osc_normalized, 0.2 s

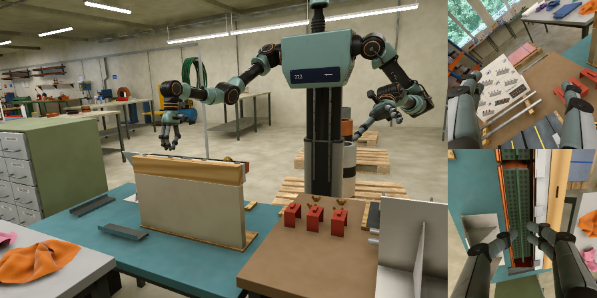R 656 -461 352, 17 0 -99, 99 1 17, 15, tips 0 -16 145, 12 15 147, -12 15 147. L 536 287 426, 91 -14 -39, -34 -79 -52, 126, tips 0 75 145, 12 -74 147, -12 -74 147. Base. Camera 1598 338 614, -84 -49 -23, -49 87 -6

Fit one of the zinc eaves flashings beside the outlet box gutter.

[0.040, 0.059, 0.069, 0.015, -0.095, -0.083, 0.64, 0.000, -0.025, 0.000, 0.000, 0.023, 0.001, 0.000, 0.023, 0.001, 0.000, 0.000, 0.000, 0.000, 0.000, 0.000, -1.00, 0.000, 0.000, 0.000, 0.000, 0.000, 0.000, 0.000, 0.000, 0.000, 0.000, 0.000, 0.000]
